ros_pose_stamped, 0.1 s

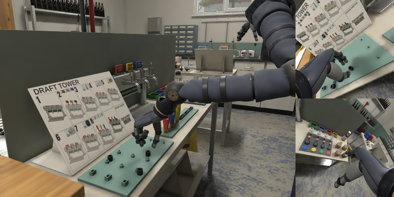R 419 -380 1226, 0 0 -100, 100 0 0, 96, tips 15 -12 123, 21 106 124, 4 106 125, -13 107 122, -28 104 102. L 258 594 880, 0 0 -100, -92 -39 0, 27, tips 15 -26 124, 24 -68 125, 6 -68 126, -10 -41 66, -21 -39 59. Base. Camera -282 1060 1233, 73 -63 -26, -65 -76 0
right_pose: {position: {x: 0.4193, y: -0.3796, z: 1.2258}, orientation: {x: -0.707, y: -0.707, z: 0.000, w: 0.000}}
right_gripper: {position: 0.0960}
right_thumb: {thumb_x: 0.0150, thumb_y: -0.0120, thumb_z: 0.1231}
right_index: {index_x: 0.0211, index_y: 0.1056, index_z: 0.1242}
right_middle: {middle_x: 0.0040, middle_y: 0.1063, middle_z: 0.1253}
right_ring: {ring_x: -0.0125, ring_y: 0.1067, ring_z: 0.1216}
right_little: {little_x: -0.0281, little_y: 0.1044, little_z: 0.1022}
left_pose: {position: {x: 0.2584, y: 0.5935, z: 0.8798}, orientation: {x: 0.833, y: -0.553, z: 0.000, w: 0.001}}
left_gripper: {position: 0.0272}
left_thumb: {thumb_x: 0.0149, thumb_y: -0.0257, thumb_z: 0.1239}
left_index: {index_x: 0.0237, index_y: -0.0683, index_z: 0.1250}
left_middle: {middle_x: 0.0064, middle_y: -0.0675, middle_z: 0.1258}
left_ring: {ring_x: -0.0098, ring_y: -0.0407, ring_z: 0.0657}
left_little: {little_x: -0.0209, little_y: -0.0394, little_z: 0.0594}
base: {forward: 0.0000, left: 0.0000, turn_left: 0.000}

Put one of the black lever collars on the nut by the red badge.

right_pose: {position: {x: 0.4193, y: -0.3798, z: 1.2257}, orientation: {x: -0.707, y: -0.707, z: 0.000, w: 0.000}}
left_pose: {position: {x: 0.2592, y: 0.5929, z: 0.8738}, orientation: {x: 0.833, y: -0.553, z: 0.000, w: 0.001}}
left_gripper: {position: 0.0275}
left_thumb: {thumb_x: 0.0150, thumb_y: -0.0255, thumb_z: 0.1240}
left_index: {index_x: 0.0237, index_y: -0.0691, index_z: 0.1253}
left_middle: {middle_x: 0.0064, middle_y: -0.0680, middle_z: 0.1261}
left_little: {little_x: -0.0206, little_y: -0.0394, little_z: 0.0596}
